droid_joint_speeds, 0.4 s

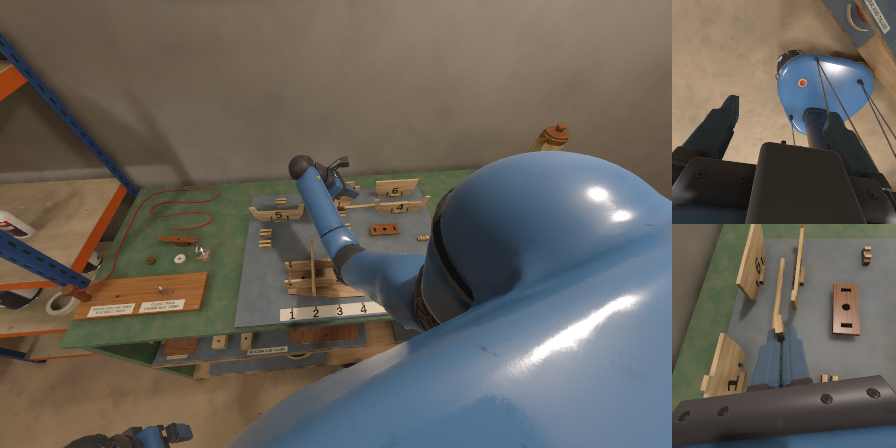R joints 11 30 77 -51 -109 -100, 538 -474 1018, -27 -69 -67, -94 33 4, 5. L joints 19 -22 137 0 -115 -19, 270 281 930, 0 0 -100, 0 -100 0, 94. Torso joints 740. Base. Head -38 53. Camera 89 -46 1658, 47 -37 -80, -62 -79 0

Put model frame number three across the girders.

[-0.11, -0.23, 0.64, 0.19, 0.06, -0.62, 1.00, 0.00, 0.00, 0.00, 0.00, 0.00, 0.00, 0.00, 0.000, 0.000, 0.000, 0.000, 0.00, 0.00]
